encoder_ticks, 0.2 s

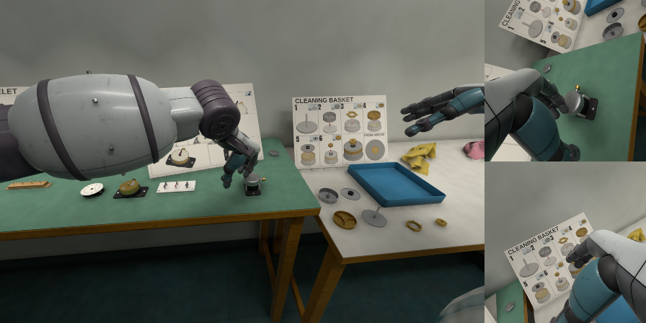R joints 7 46 90 132 70 -91 73, 381 -669 234, 74 28 -62, 37 -93 2, 119, tips 21 -14 152, 30 130 154, 6 130 155. L joints 132 6 -90 100 71 -63 22, 634 -311 66, 22 11 -97, -28 96 5, 58, tips 21 -18 153, 29 -97 155, 6 -97 155. Torso joints 286. Camera 249 -52 399, 69 -50 -52, -59 -81 0
2123,2573,3073,3555,2848,1014,2880,119,21,-14,152,30,130,154,6,130,155,3555,2112,1029,3190,2858,1335,2299,58,21,-18,153,29,-97,155,6,-97,155,286

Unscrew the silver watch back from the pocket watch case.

2123,2573,3072,3555,2847,1014,2880,119,21,-14,152,30,130,154,6,130,155,3556,2108,1027,3203,2860,1322,2310,56,22,-18,153,31,-92,155,6,-97,155,286
